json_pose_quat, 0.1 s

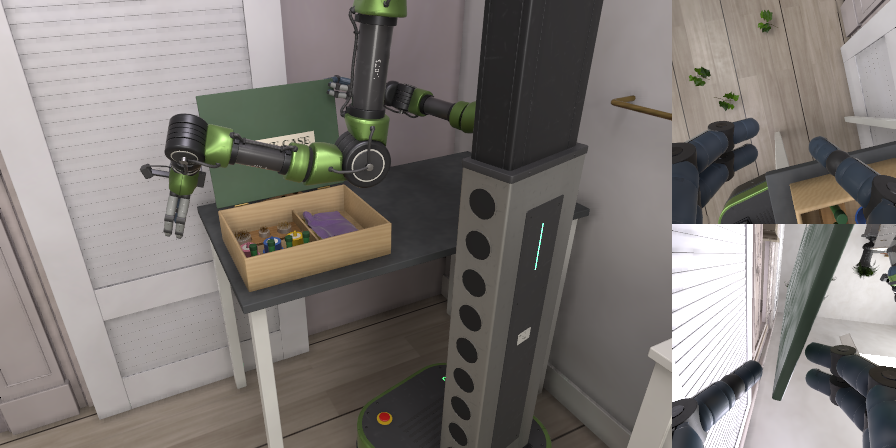R 559 2 391, 24 96 17, -94 27 -20, 34, tips 0 -26 146, 12 25 147, -12 24 146. L 320 588 223, 18 26 -95, 87 -49 4, 40, tips 0 29 146, 12 -28 147, -12 -28 147. Base. Camera -675 858 715, 73 -51 -46, -59 -81 -4
{"right": {"position": [0.559, 0.002, 0.391], "rotation": [0.646, -0.446, 0.465, 0.409], "gripper": 0.034, "thumb": [0.000, -0.026, 0.146], "index": [0.012, 0.025, 0.147], "middle": [-0.012, 0.024, 0.146]}, "left": {"position": [0.320, 0.588, 0.223], "rotation": [0.065, -0.851, -0.500, -0.147], "gripper": 0.040, "thumb": [0.000, 0.029, 0.146], "index": [0.012, -0.028, 0.147], "middle": [-0.012, -0.028, 0.147]}, "base": [0.000, 0.000, 0.000]}

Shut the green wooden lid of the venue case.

{"right": {"position": [0.559, 0.004, 0.391], "rotation": [0.644, -0.443, 0.468, 0.412], "thumb": [0.000, -0.026, 0.145], "index": [0.012, 0.025, 0.146], "middle": [-0.012, 0.025, 0.146]}, "left": {"rotation": [0.066, -0.851, -0.499, -0.147]}}
